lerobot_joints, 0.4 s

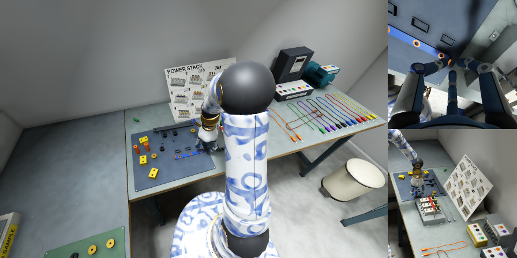R joints -2 23 -6 121 4 36 79, 446 -17 34, 0 0 -100, 8 -100 0, 22, tips 0 -19 147, 17 9 146, -16 10 147. Torso joints 523. Base. Camera 16 135 690, 64 -13 -76, -20 -98 0
{"j1.pos": -2.4, "j2.pos": 23.1, "j3.pos": -6.0, "j4.pos": 120.8, "j5.pos": 4.4, "j6.pos": 36.3, "j7.pos": 78.7, "grip.pos": 15, "thumb_x.pos": 0.0, "thumb_y.pos": -18.9, "thumb_z.pos": 146.7, "index_x.pos": 16.5, "index_y.pos": 9.2, "index_z.pos": 146.2, "middle_x.pos": -16.0, "middle_y.pos": 9.7, "middle_z.pos": 146.8, "t1.pos": 523.1, "forward.pos": 0.0, "left.pos": 0.0, "turn_left.pos": 0.0}

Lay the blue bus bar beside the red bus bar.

{"j1.pos": -2.2, "j2.pos": 25.2, "j3.pos": -5.7, "j4.pos": 121.1, "j5.pos": 4.8, "j6.pos": 33.7, "j7.pos": 78.2, "grip.pos": 16, "thumb_x.pos": 0.0, "thumb_y.pos": -19.1, "thumb_z.pos": 146.7, "index_x.pos": 17.3, "index_y.pos": 9.5, "index_z.pos": 146.2, "middle_x.pos": -16.4, "middle_y.pos": 10.2, "middle_z.pos": 146.9, "t1.pos": 523.1, "forward.pos": -0.1, "left.pos": 0.0, "turn_left.pos": 0.0}
